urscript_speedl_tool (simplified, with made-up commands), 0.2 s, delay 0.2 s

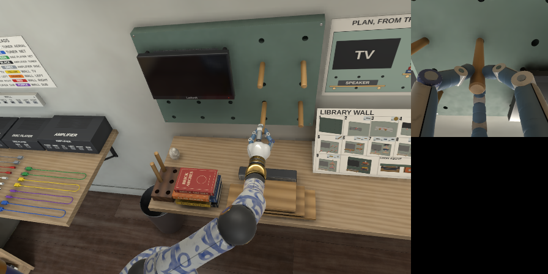R 67 889 824, 22 -3 98, -85 -49 18, 13, tips 0 -16 145, 10 6 145, -14 8 145. Base. Camera 1186, -13 73 67, 98 18 0

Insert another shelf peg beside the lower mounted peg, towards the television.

speedl(in_tool([0.003, -0.001, 0.004, 0.00, 0.00, 0.00]), a=5)
rq_move(255)
set_thumb([0.000, 0.000, 0.000])
set_index([0.000, 0.000, 0.000])
set_middle([0.000, 0.000, 0.000])
set_base([0.000, 0.000, 0.00])
